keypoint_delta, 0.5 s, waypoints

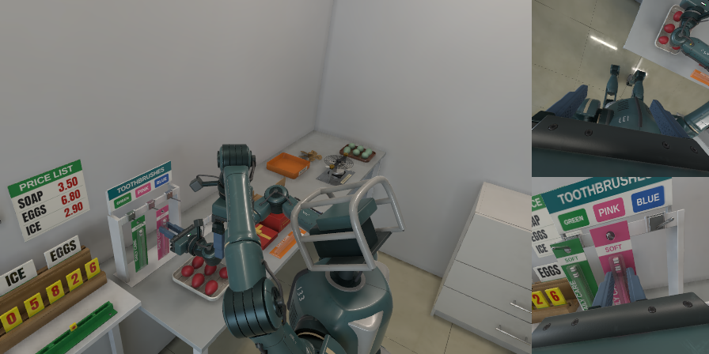R -290 835 1047, -84 -5 54, 54 0 84, 23. L -37 565 687, 1 100 0, 39 0 92, 110. Base. Camera 1040, 4 50 87, 100 -8 0

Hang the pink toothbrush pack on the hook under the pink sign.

R480505512503502505499502497 L501500500498500501498500501 B500500500
